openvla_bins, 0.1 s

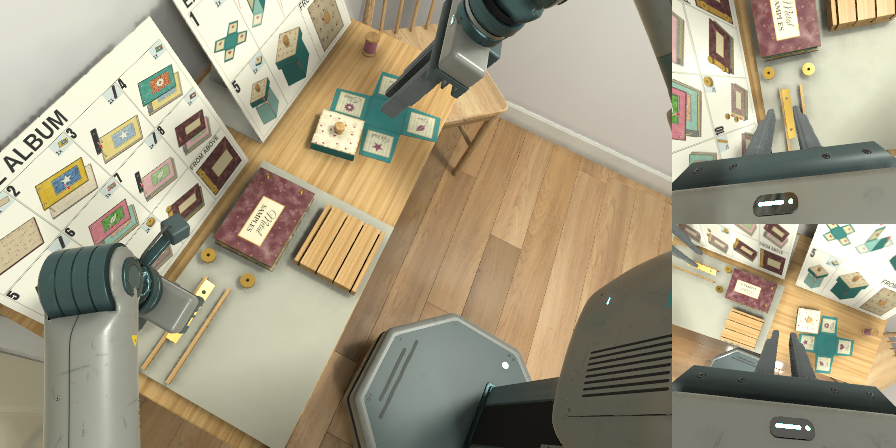R 84 -179 613, -45 27 85, 26 -87 41, 20. L -236 112 655, -2 22 98, 88 47 -9, 33. Base. Camera 732, 13 -42 -90

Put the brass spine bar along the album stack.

128 128 128 128 128 128 39 128 128 128 128 128 128 66 128 128 128
